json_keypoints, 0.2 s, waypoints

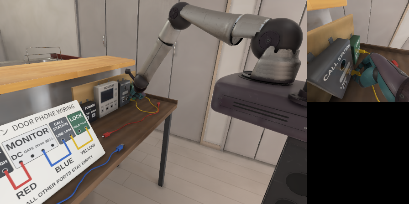R 746 -93 744, 57 17 -80, 27 -96 0, 2, tips 15 34 124, 16 58 125, 7 45 64, -10 43 56, -22 42 51. Camera -34 601 1127, 61 -71 -36, -74 -67 7
{"arm": {"points": [676.9, -113.1, 840.2, 742.8, -82.8, 743.9, 748.7, -103.8, 743.8], "thumb": [15.1, 34.5, 123.6], "index": [15.8, 57.9, 125.5], "middle": [6.9, 44.7, 63.5], "ring": [-10.0, 43.2, 56.1], "little": [-22.1, 41.7, 51.2]}}

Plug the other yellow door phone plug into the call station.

{"arm": {"points": [683.8, -107.8, 840.2, 750.0, -77.7, 744.2, 755.6, -96.9, 744.1], "thumb": [19.5, 62.0, 111.4], "index": [21.7, 29.0, 110.9], "middle": [6.9, 45.6, 62.6], "ring": [-10.2, 42.6, 55.8], "little": [-21.4, 41.5, 51.4]}}
